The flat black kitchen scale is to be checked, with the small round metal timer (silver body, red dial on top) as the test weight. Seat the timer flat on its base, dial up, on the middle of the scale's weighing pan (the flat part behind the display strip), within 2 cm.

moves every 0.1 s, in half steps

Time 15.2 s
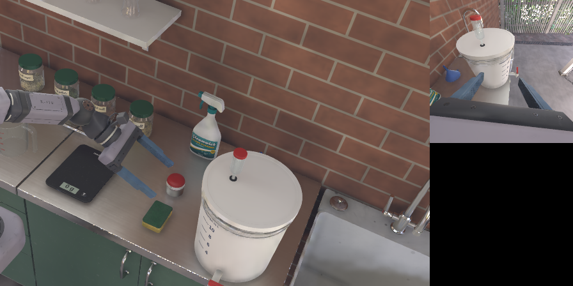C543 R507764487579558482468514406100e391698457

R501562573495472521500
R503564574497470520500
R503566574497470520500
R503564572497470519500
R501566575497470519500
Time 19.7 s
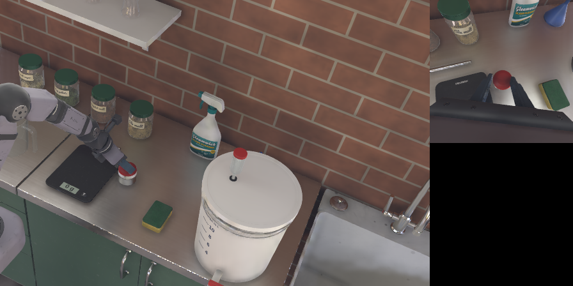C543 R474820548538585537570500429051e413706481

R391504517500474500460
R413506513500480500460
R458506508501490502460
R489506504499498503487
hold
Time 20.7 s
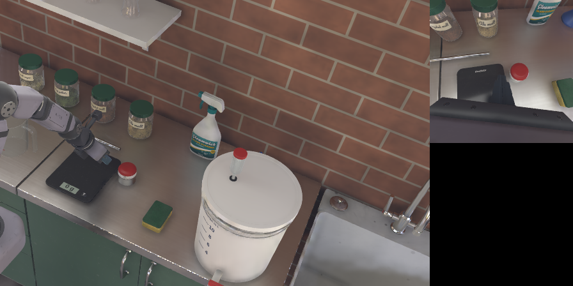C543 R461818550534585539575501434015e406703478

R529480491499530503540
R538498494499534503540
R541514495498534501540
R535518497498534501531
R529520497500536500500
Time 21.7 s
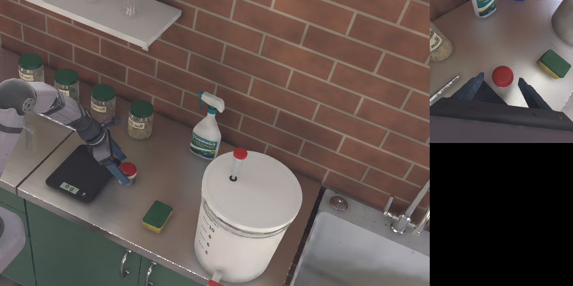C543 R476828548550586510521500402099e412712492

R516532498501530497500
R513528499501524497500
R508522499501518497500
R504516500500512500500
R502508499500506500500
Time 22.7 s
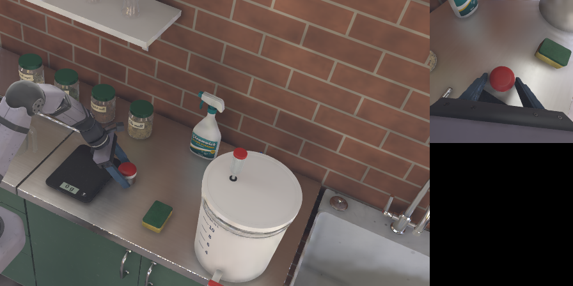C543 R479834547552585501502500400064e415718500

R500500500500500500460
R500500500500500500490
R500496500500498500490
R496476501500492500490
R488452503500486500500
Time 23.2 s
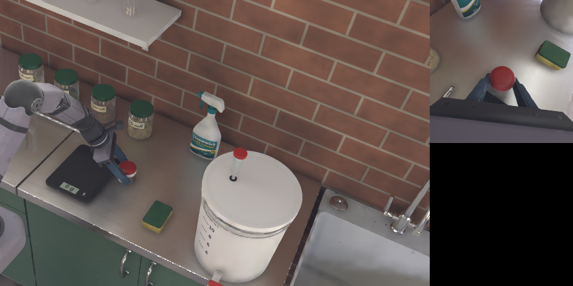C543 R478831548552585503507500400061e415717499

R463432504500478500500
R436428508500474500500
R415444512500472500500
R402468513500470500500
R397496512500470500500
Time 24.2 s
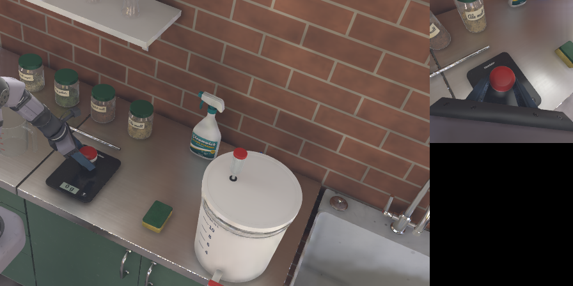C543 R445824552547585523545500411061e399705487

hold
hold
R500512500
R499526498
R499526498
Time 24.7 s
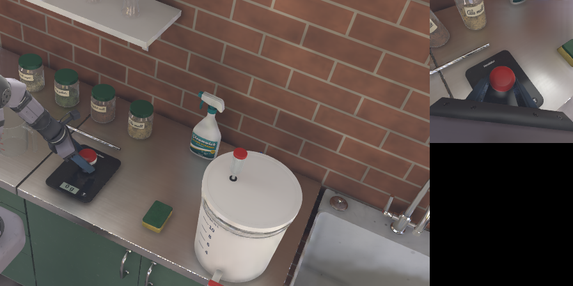C543 R445828552547585523545500411061e399707489

R500516500
R500506500
hold
hold
R502502499500500500539
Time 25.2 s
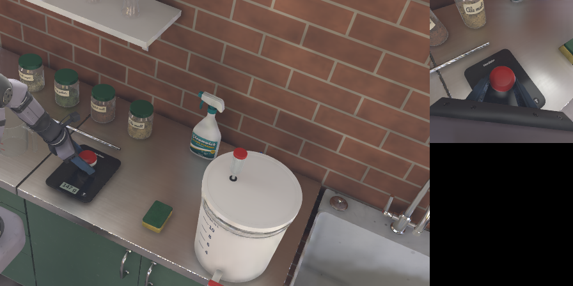C543 R445829552547585524545500411061e399707491

hold
hold
hold
R492490497
R484474491
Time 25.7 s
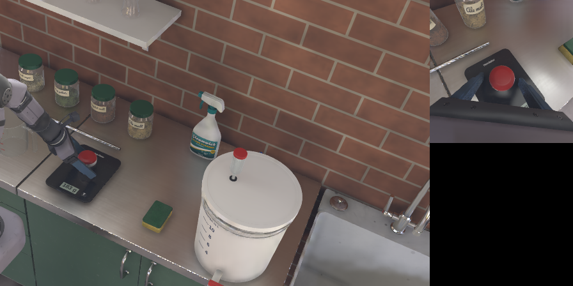C543 R444828551547585524545500411100e399707490

R473450487
R462430480
R454418477
R452416476
R455424479
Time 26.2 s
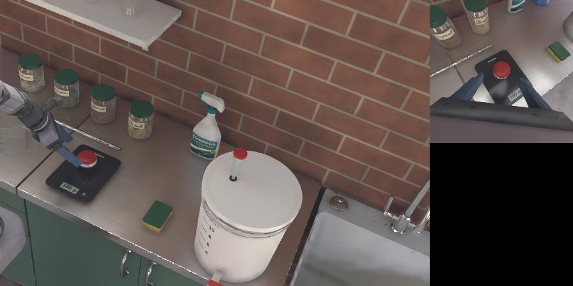C543 R433808546547585524545500411100e392700472

R463438482
R476458488
R491482495
hold
hold
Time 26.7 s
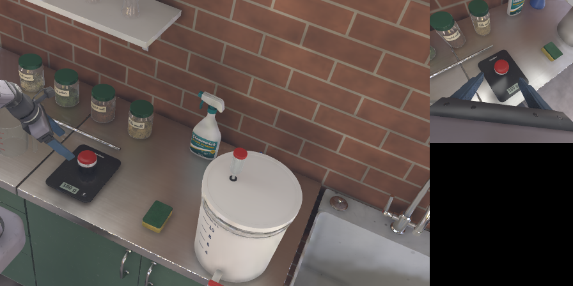C543 R429801544547585524545500411100e390698463

R500500500
hold
hold
hold
hold
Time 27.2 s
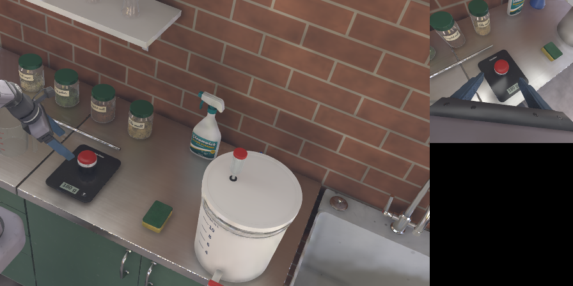C543 R429801544547585524545500411100e390698463

hold
hold
hold
hold
hold
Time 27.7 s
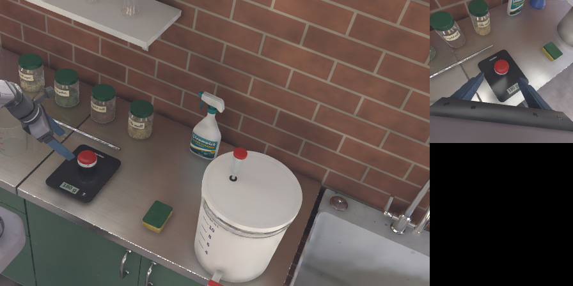C543 R429801544547585524545500411100e390698463

hold
hold
hold
hold
hold
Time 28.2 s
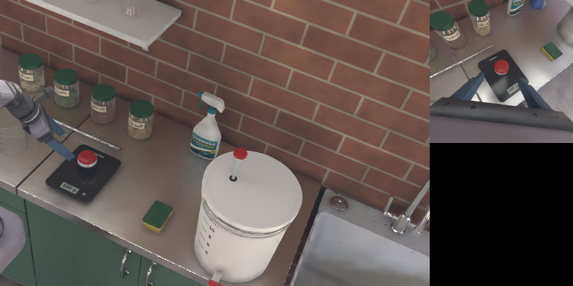C543 R429801544547585524545500411100e390698463

done
